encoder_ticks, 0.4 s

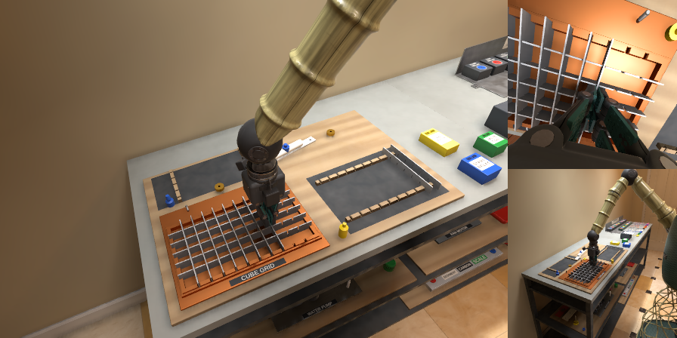R joints 137 6 20 111 -34 -33 63, 684 -87 908, 1 0 -100, -37 -93 -1, 1. Torso joints 618. Base. Camera 340 217 1490, 57 -47 -68, -69 -71 -9
3608,2114,2280,3313,1660,1672,2764,1,618,0,0,2048

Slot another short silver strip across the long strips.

3606,2116,2281,3310,1664,1667,2764,16,618,0,0,2048
